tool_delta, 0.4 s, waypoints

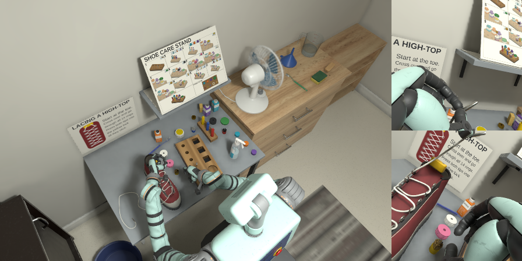R -4 1354 618, -33 94 5, -56 -24 80, 7, tips 14 26 90, 15 53 92, 6 36 62. L -113 1244 663, 59 42 69, 69 19 -70, 0, tips 15 -31 90, 16 -44 92, 6 -38 54. Base. Camera 1505, 2 83 55, 100 -3 0

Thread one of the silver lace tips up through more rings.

R494482502516503504500t500500500i500500500m500500500 L534485474504522484500t501496498i501503498m500500500
